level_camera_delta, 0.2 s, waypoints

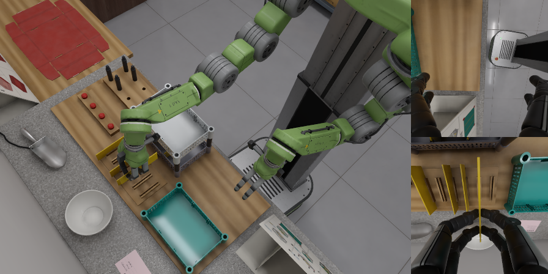R -167 1028 429, -15 98 -13, 67 0 -75, 0, tips 18 -5 146, 18 7 146, -18 7 146, -18 -5 146. L 249 1052 431, -4 100 5, 74 0 67, 126, tips 18 91 134, 18 -92 135, -18 -91 135, -18 92 135. Base. Camera 1184, 6 88 48, 100 -6 0

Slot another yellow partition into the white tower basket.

R502448503501500499501t501528482i500462472m500459469r500540469 L500500500500500500500t500501500i500500500m500500500r500501500 B500500500
